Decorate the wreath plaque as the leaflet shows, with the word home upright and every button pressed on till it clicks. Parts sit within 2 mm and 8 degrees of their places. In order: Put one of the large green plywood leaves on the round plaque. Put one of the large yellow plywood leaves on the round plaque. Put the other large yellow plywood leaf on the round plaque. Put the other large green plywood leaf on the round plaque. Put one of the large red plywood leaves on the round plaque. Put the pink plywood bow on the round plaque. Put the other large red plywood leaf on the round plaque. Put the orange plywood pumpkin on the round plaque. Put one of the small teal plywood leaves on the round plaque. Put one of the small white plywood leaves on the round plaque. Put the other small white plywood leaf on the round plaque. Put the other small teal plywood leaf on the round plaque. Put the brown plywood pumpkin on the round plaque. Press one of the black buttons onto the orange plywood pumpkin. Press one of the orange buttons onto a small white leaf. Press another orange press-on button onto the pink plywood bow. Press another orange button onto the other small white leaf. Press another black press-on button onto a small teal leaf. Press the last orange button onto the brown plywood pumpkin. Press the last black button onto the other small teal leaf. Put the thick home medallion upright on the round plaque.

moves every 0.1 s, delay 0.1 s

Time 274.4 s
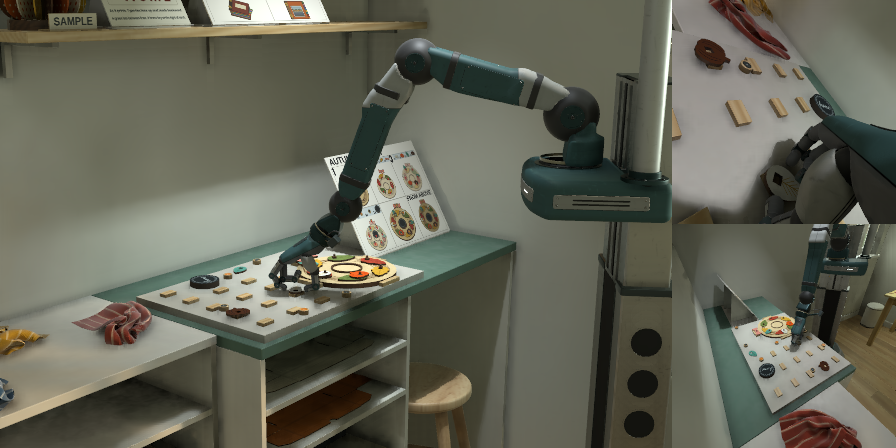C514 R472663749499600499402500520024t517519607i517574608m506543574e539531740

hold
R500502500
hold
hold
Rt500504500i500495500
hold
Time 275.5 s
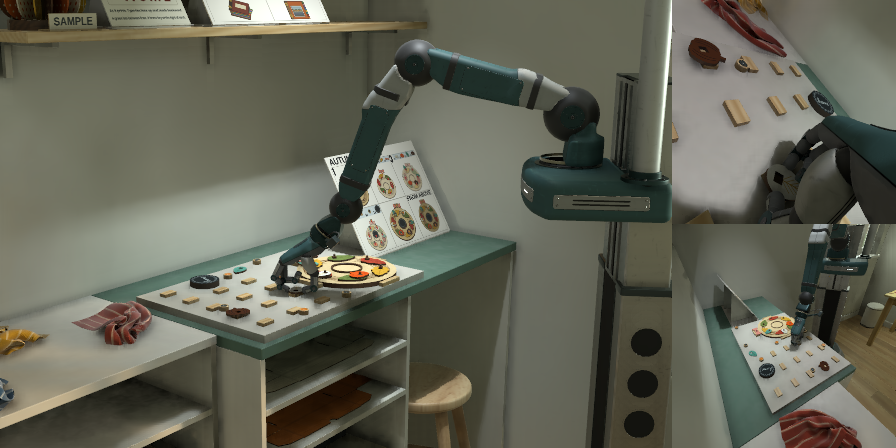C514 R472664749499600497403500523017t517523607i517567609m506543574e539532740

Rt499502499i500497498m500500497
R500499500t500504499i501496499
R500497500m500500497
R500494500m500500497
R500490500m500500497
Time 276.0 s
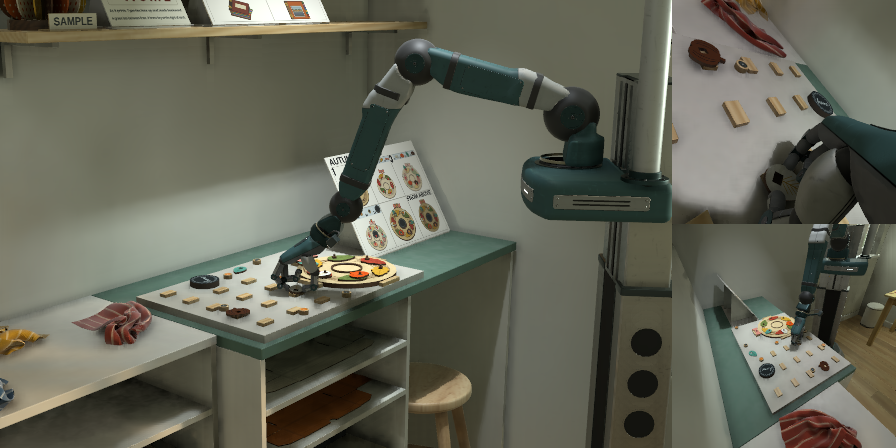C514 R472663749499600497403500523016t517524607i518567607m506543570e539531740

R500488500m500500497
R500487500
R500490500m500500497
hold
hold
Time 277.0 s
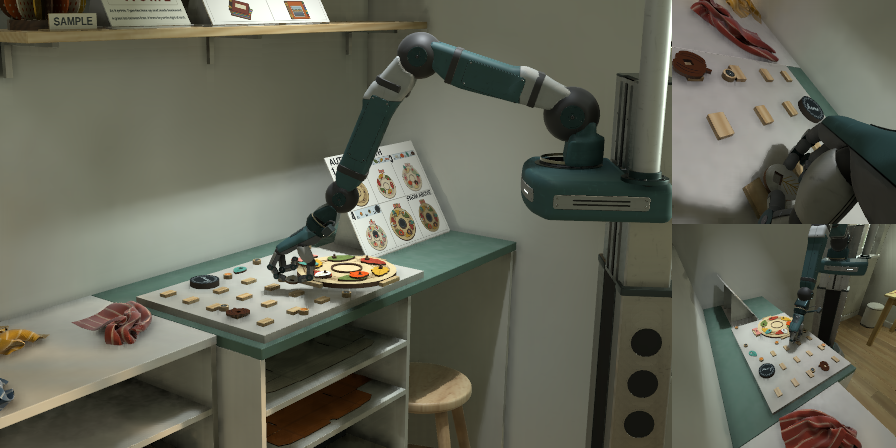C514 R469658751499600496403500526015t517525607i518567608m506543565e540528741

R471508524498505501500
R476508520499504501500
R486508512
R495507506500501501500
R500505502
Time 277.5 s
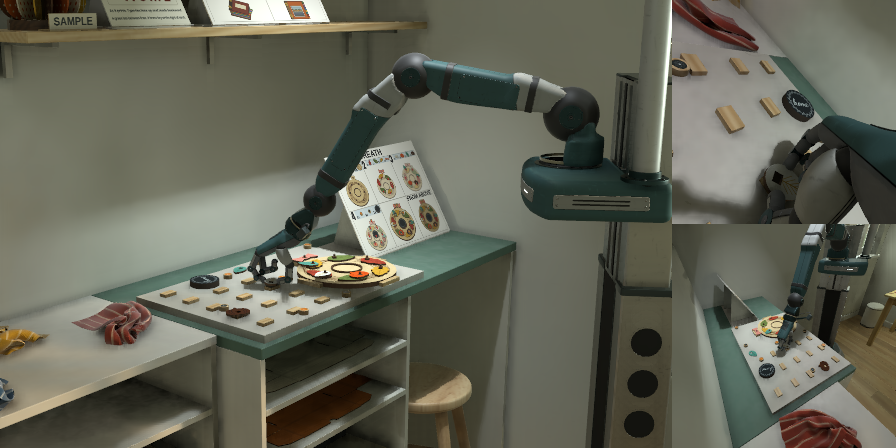C514 R457663760498600494405500532015t517525607i518567608m506543565e538539745

R500503501
R500502500
hold
hold
Ri500498500m500501500
Rt500500501i500499500m500500499
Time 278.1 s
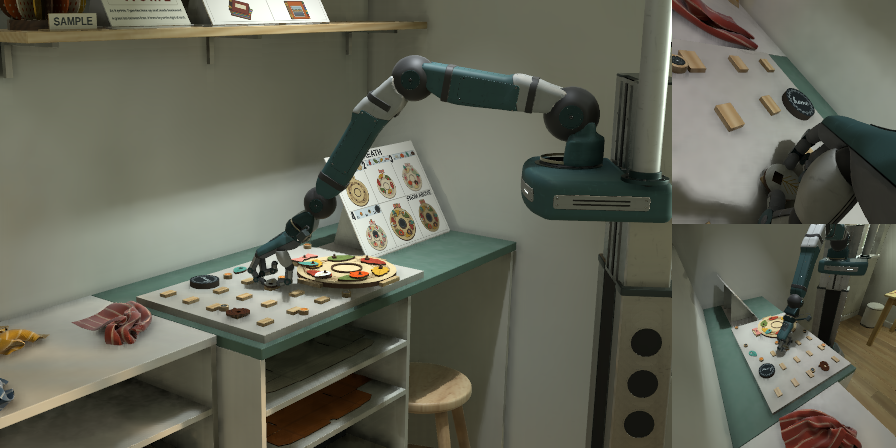C514 R457663760498600494405500532015t517525607i518567608m506543565e538540745

Rt500498500i500502500m500499500
Rt500495501i500504499m500499500
Rt499493500i499507500m500500503
Rt499495500i499506500m500500506
Rt499499499i499503500m500500506
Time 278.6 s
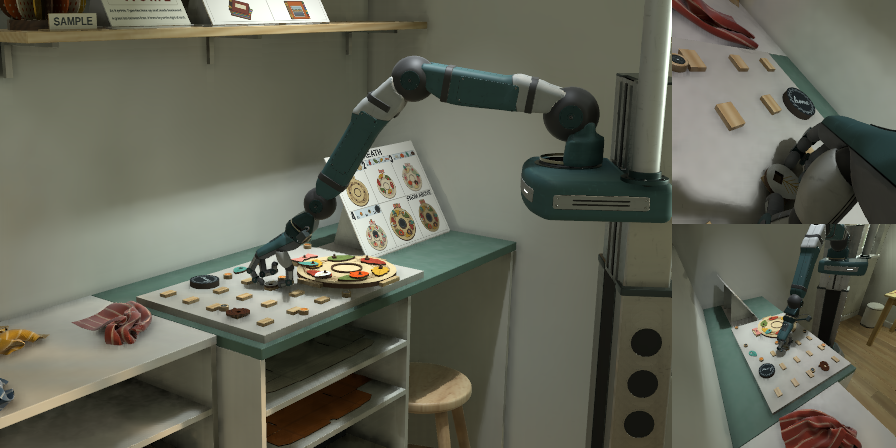C514 R457664760498600494405500532022t517520607i517571608m506543565e538541745

Rm500500506
Rm500501504
hold
hold
R500489500m500500501
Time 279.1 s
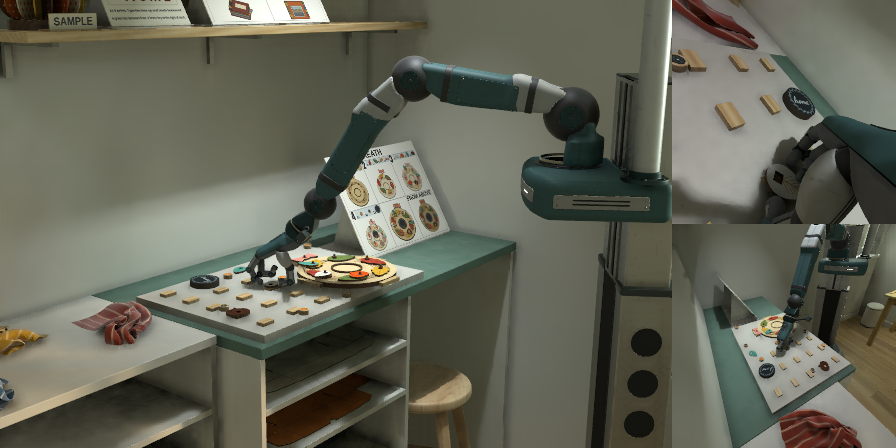C514 R457664760498600494405500532025t516519606i516574608m506544573e538540745

R500478500
R501472500499501500500
R501475499
R500485499
R500495499
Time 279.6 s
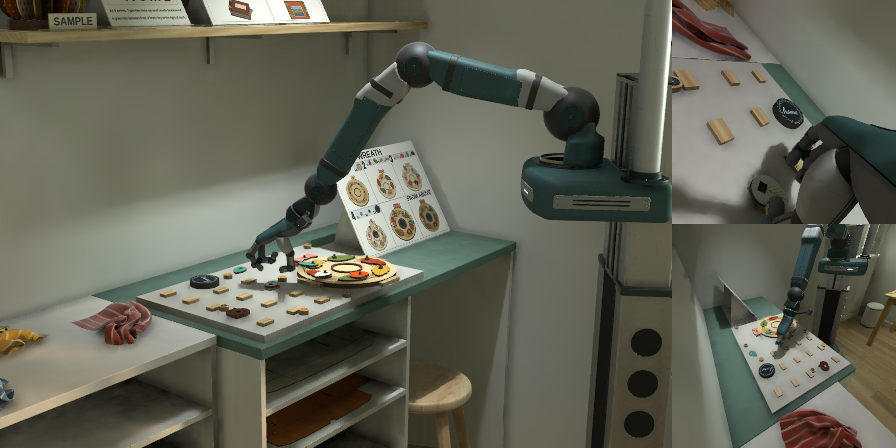C514 R458655760497600494406500533025t516519606i516574608m506544574e540532744

hold
hold
R500509501
R500519501
R499525501
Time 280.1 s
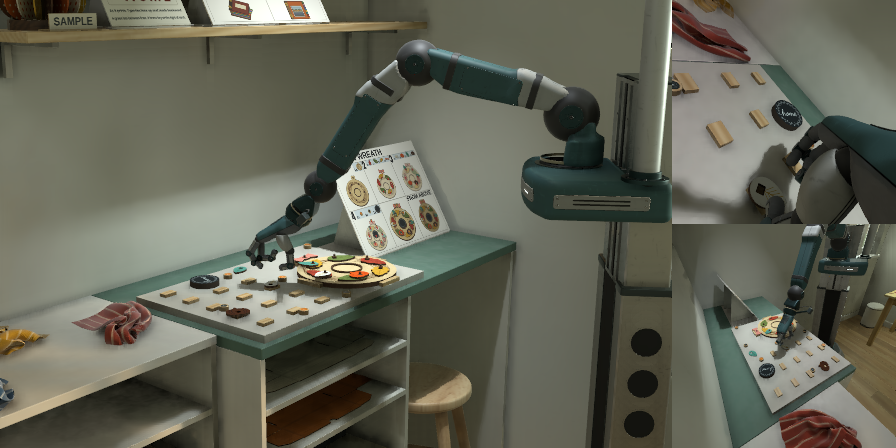C514 R458654760498600493406500533025t516519606i516574608m506544574e540532744

R499523500
R500516500
R501509500
hold
R500501500
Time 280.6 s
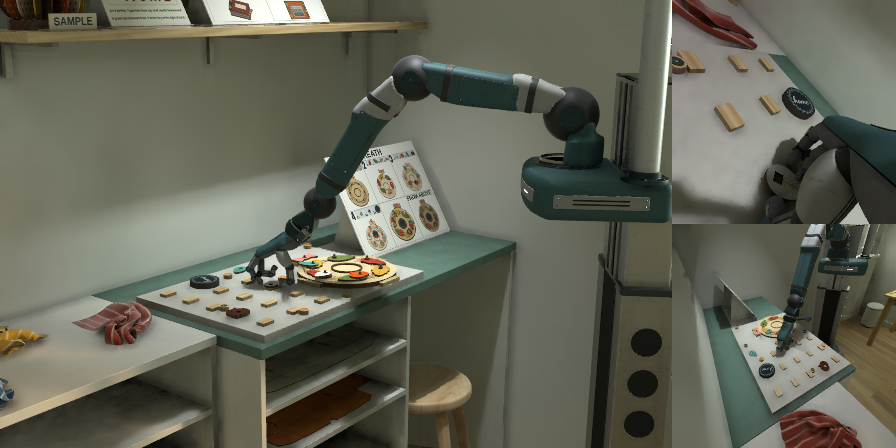C514 R457664760498600493406500533025t516519606i516574608m506544574e538540745

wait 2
Rt501504500i501495500
hold
Ri501495500
Rt500502500i500495500
Rt500503500i500495500
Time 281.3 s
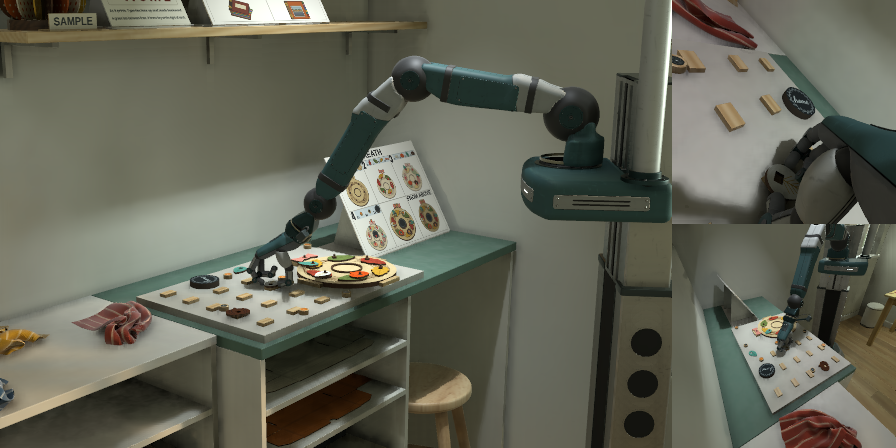C514 R457664760498600493406500533019t517523606i517570608m506544574e538541745

Rt500501500i499500500
Ri500499499m500500499
Rt500502499i501497498m500500497
hold
R500498500t500503499i501496499m500500497
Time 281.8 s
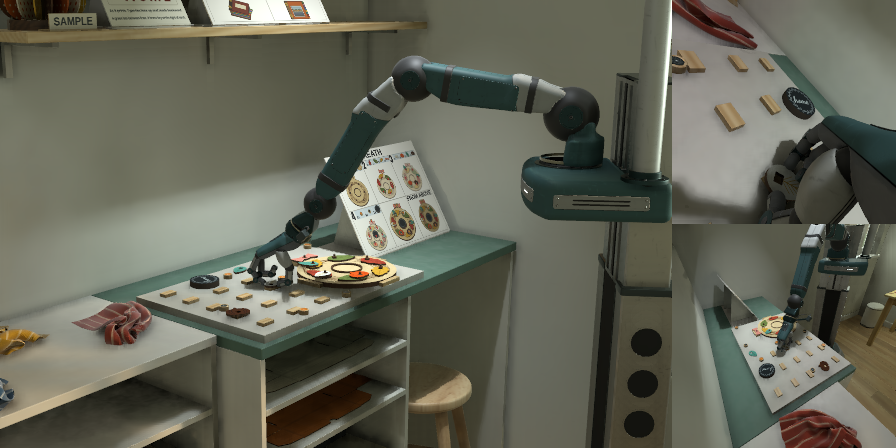C514 R457664760498600493406500533016t517524606i517567607m506544572e538540745

R500496500m500500497
R500492500m500500497
R500489500i500495499m500500497
R500487500
R500488500m500500497
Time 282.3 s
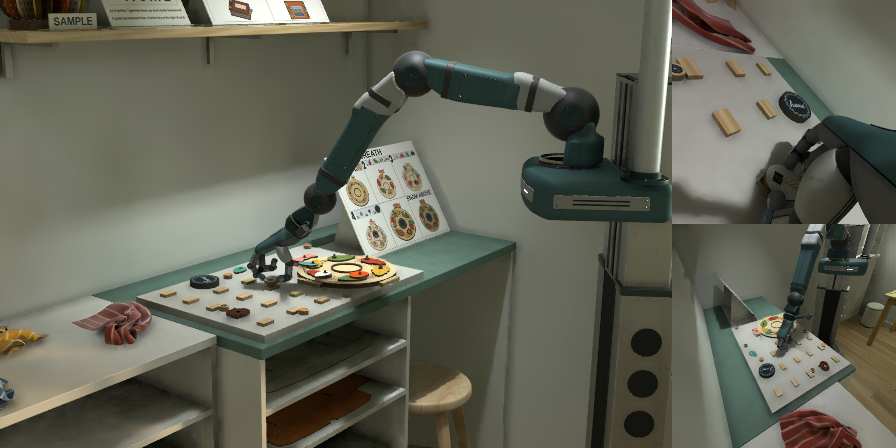C514 R457660760498600493406500533016t517525607i517567608m506544568e538538745

R500492500
hold
hold
hold
R493502506500501500500
R484503514499502500500
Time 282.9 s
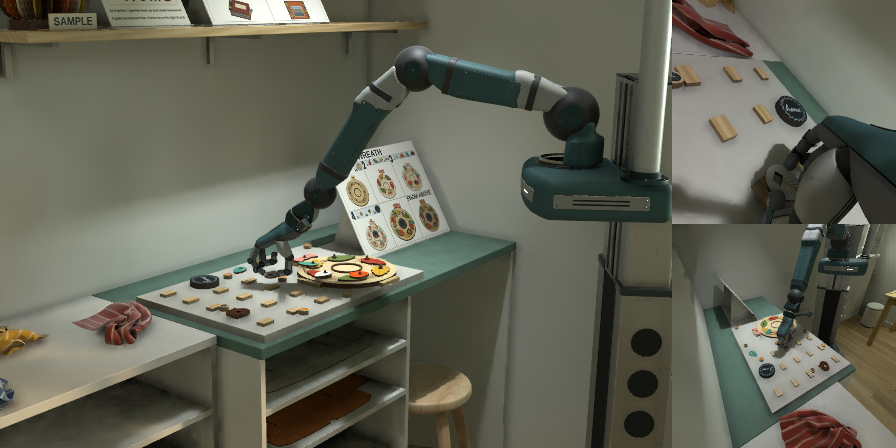C514 R457658760498600493406500533016t517525607i517567608m506544565e539535745

R471507525499504500500
R463509532499505501500
R471511525499504501500
R486510513
R495507505500501501500
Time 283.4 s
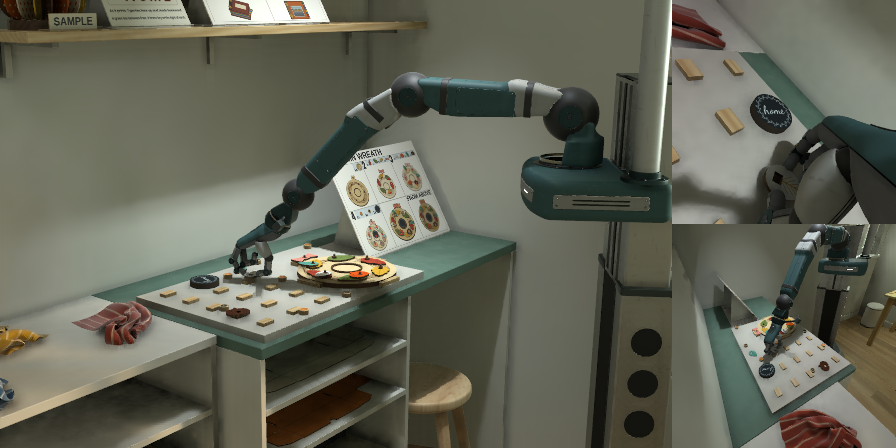C514 R444661771497600492408501539016t517525607i517567608m506544565e537551749

R499505502
hold
R500501500
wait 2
Rt500501500i501498499
Rt499500500i500499500
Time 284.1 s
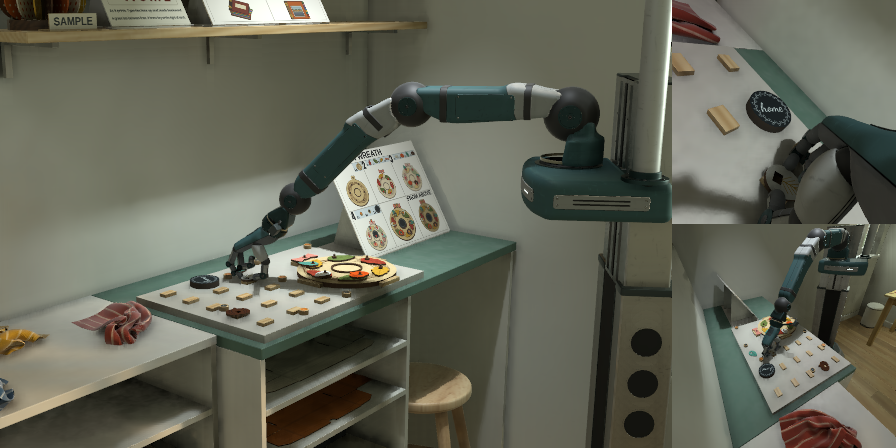C514 R443663772497600492408500540016t517525606i517567608m506544565e537555749

Rt500498500i500502500
Rt499495500i499504500
Rt499493501i499507499m500500502
Rt499496500m500500505
Rt500499500i500503500m500500506
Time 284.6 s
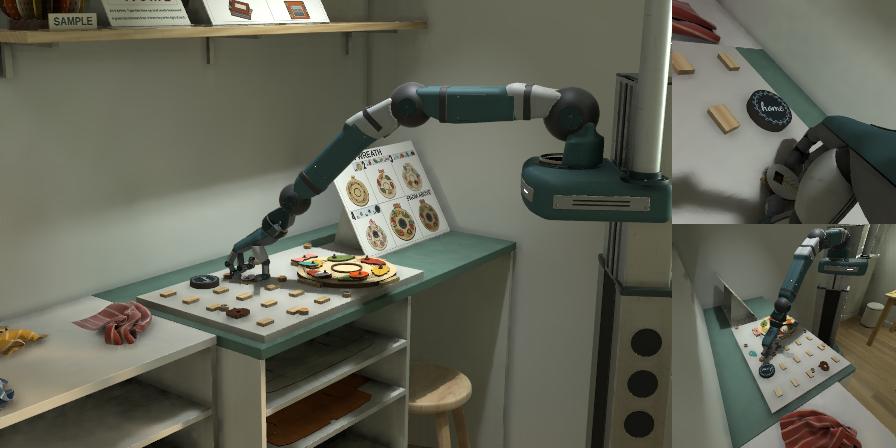C514 R443664772497600492408500540024t516519607i516573608m506544566e537555749

Rm500500506
Rt500501500i500499500
hold
Rm500500501
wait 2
R501489500499502501500
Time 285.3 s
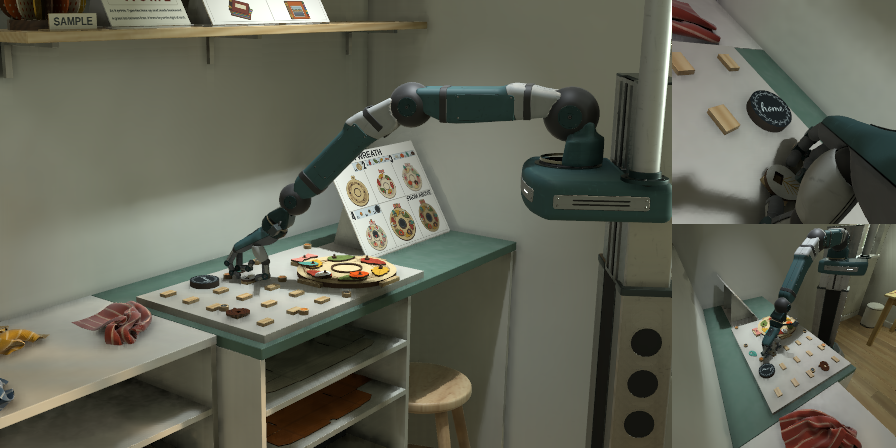C514 R442664772497600492408500540024t516520607i516574608m506543574e537555749

R501479500498504501500
R501473500497504501500
R501476500497504501500
R500484501498503501500
hold
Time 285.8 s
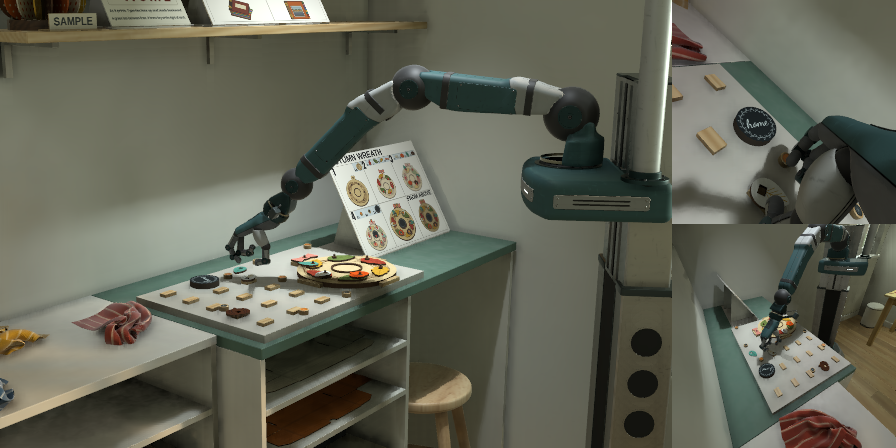C514 R443653772494599488411500545024t516520607i516574608m506543574e538546749

R500499500
hold
R500502500
R500510500
R500519500
R499524499
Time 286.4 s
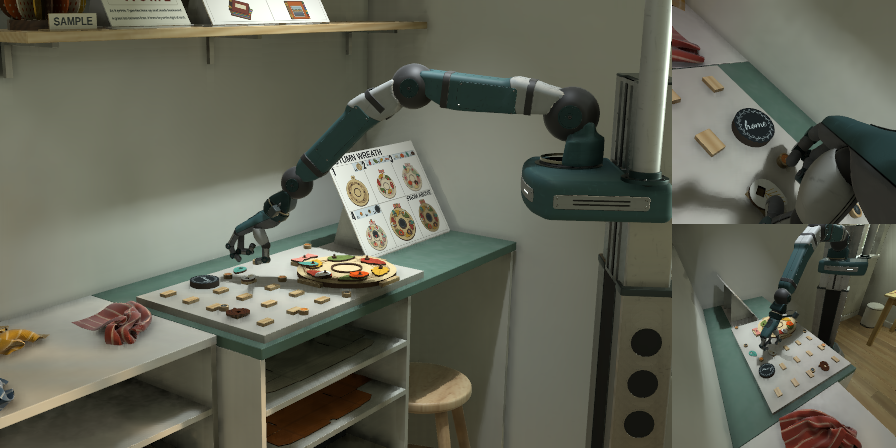C514 R443654772494599488411500546024t516520607i516574608m506543574e538546749

R499523499
R500517500
R500509500
R500504500
hold
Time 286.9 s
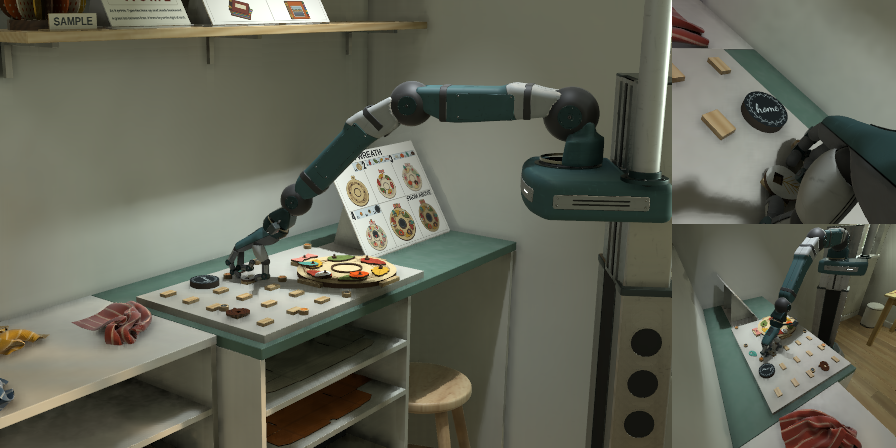C514 R442664772494599488411500546024t516520607i516574608m506543574e537555749

hold
hold
R501499501
R501498501
hold
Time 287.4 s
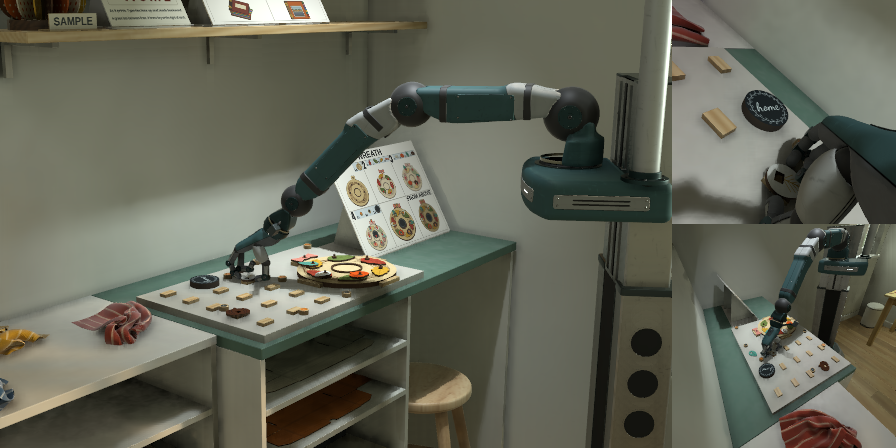C514 R443664772494599488411500546024t516520607i516574608m506543574e537555749

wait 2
Rt501504500i501495500
hold
Rt500503500i500495500
Rt500503500i500495500
Rt500503500i500495500
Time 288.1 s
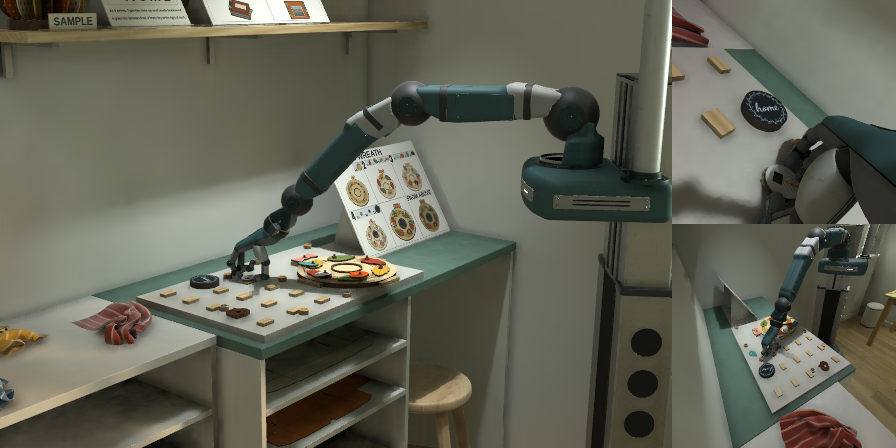C514 R443664772494599488411500546018t517523607i517569608m506543574e537554749

Rt500499499i500499499
Rt500501498i501498498m500500498
Rm500500497
R500499500t500504499i500497499m500500497
R500497500t500503500m500500497
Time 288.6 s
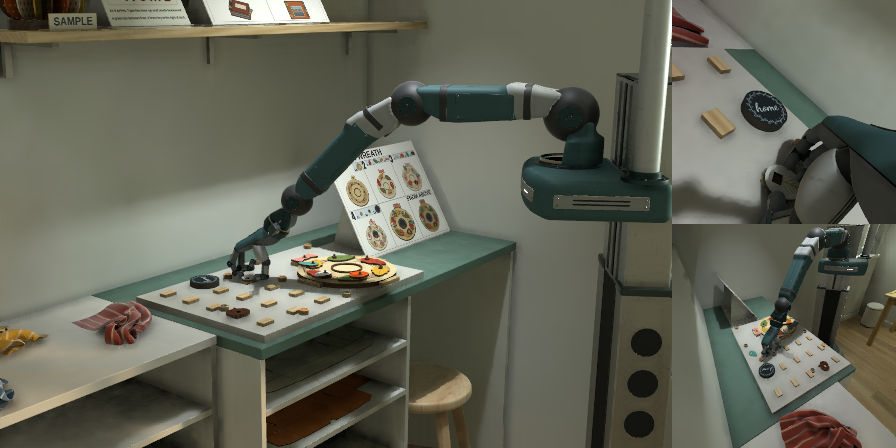C514 R443664772494599488411500546017t517524606i518567607m506543572e537554749

R500494500i500496499m500500497
R500490500m500500497
R500488500m500500497
R500487500
R500490500m500501497
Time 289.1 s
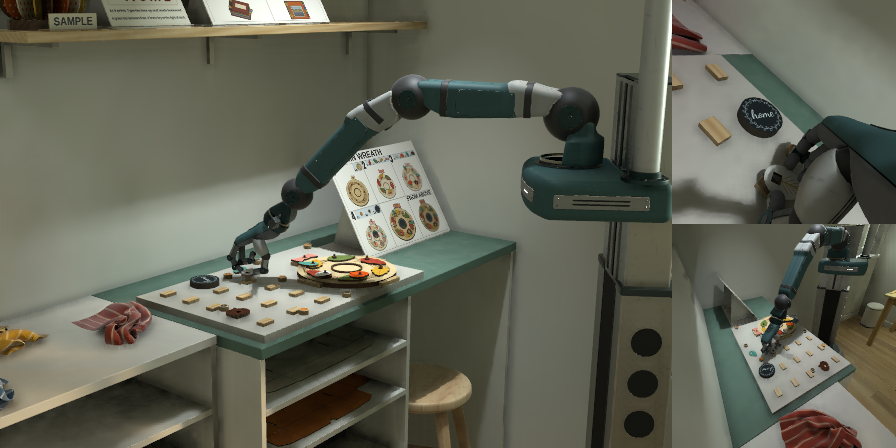C514 R443659772493599488411500546016t517525607i517567608m506544567e537551749

hold
hold
hold
R504501507500501500500
R509503516500503500500
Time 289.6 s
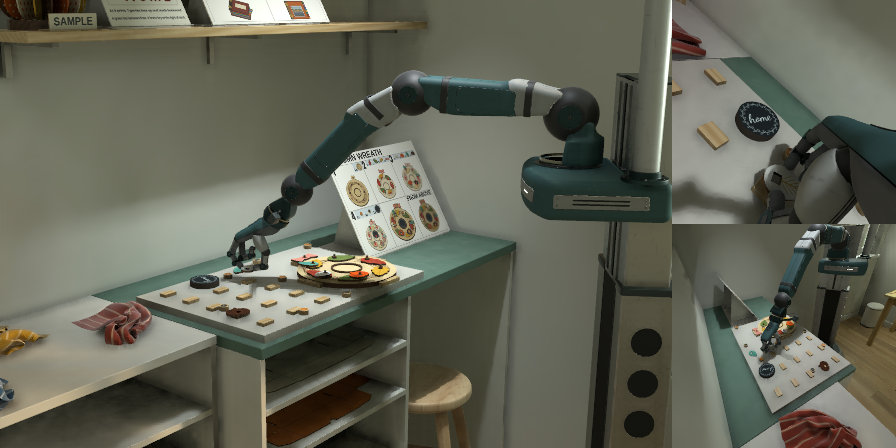C514 R443658772494599488411500546016t517525607i517567608m506545564e538549749

R516506531499507501500
R523509542499509501500
R526511547499510501500
R525511545499510500500
R517512530499507500500
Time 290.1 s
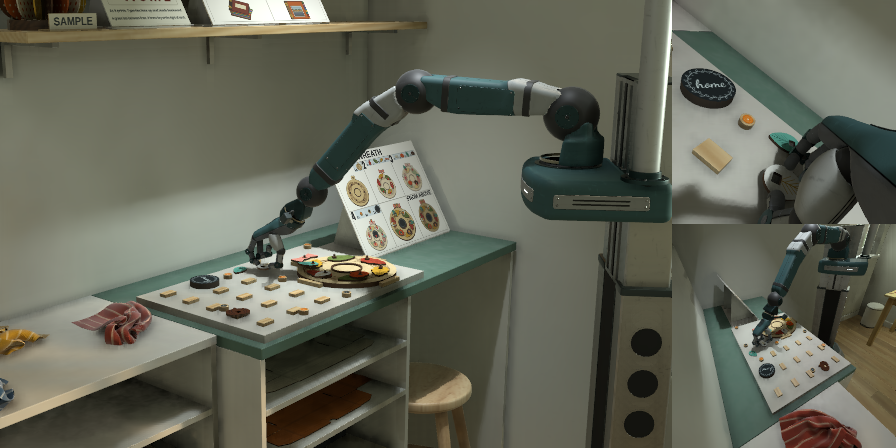C514 R452662791491599487418500558016t517525607i517567608m506545564e541549757

R508510514
R502507504
R500504502
R500502501503496498500
R500502500506491496500
